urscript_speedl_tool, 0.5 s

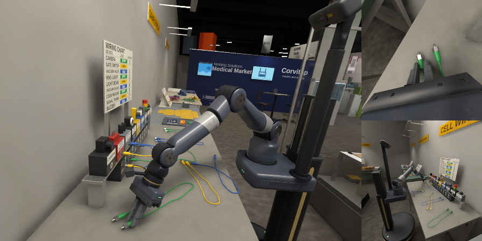R -109 458 464, -36 86 -35, -71 -1 70, 13. Base. Camera 474, 2 26 97, 100 -9 0

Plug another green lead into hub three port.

speedl(in_tool([0.030, 0.001, -0.071, 0.00, 0.00, 0.02]), a=5)
rq_move(255)
set_base([0.000, 0.000, 0.000])
